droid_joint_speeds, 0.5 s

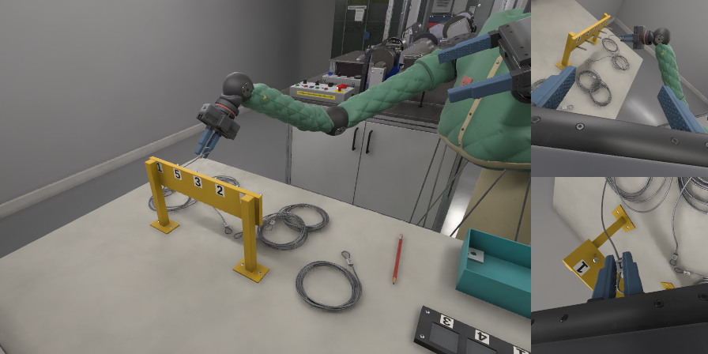R joints 62 -6 -37 65 -142 72 103, 1017 242 167, 48 53 -70, -67 -29 -68, 10. L joints -1 62 46 136 87 -75 -149, 540 491 415, 84 -37 -39, -25 -91 32, 110. Torso joints 591. Camera 846 990 512, 0 -87 -50, -100 1 -1

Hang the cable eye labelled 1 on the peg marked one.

[0.10, 0.00, -0.10, -0.12, 0.04, -0.01, 0.75, 1.00, 0.00, 0.00, 0.00, 0.00, 0.00, 0.00, 0.00, 0.00, 0.003]
